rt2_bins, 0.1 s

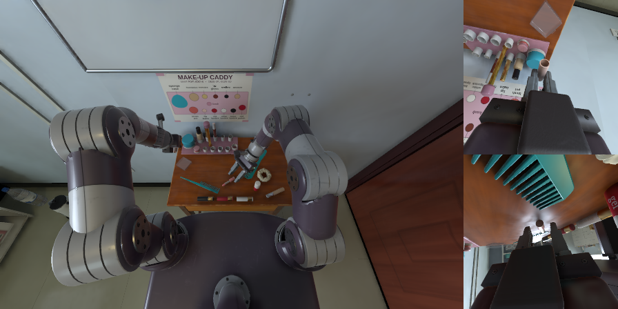R 367 -13 799, -39 53 -75, -82 -58 1, 39. L 467 253 927, 51 0 -86, -1 100 0, 15. Base. Head 0 57. Camera 12 1 1545, 54 0 -84, 0 -100 0

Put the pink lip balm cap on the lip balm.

0 127 129 126 128 128 128 150 128 128 128 128 128 128 255 128 128 128 128 128
